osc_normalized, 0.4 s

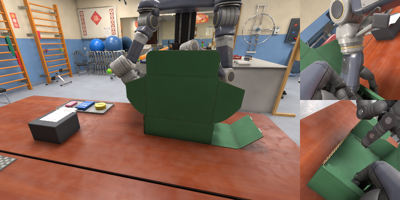R 475 -105 756, 0 0 -100, -1 100 0, 7, tips 16 36 122, 20 58 124, 5 58 124, -12 56 120, -27 58 110. L 425 -68 855, 26 -16 -95, -82 49 -30, 0, tips 21 -44 81, 17 -48 125, 6 -43 74, -10 -40 66, -22 -38 59. Base. Camera 1011 24 1052, -90 -22 -38, -24 97 -2

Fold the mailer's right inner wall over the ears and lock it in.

[-0.003, -0.003, -0.052, 0.000, 0.000, 0.000, 1.00, -0.011, -0.009, 0.011, 0.001, -0.006, 0.000, 0.000, 0.000, 0.000, 0.000, 0.000, 0.000, 0.000, 0.000, 0.000, -0.009, -0.173, -0.208, 0.023, 0.012, 0.075, 1.00, 0.000, 0.000, 0.000, 0.000, 0.000, 0.000, 0.000, 0.000, 0.000, 0.000, 0.000, 0.000, 0.000, 0.000, 0.000, 0.000, 0.000, 0.000]
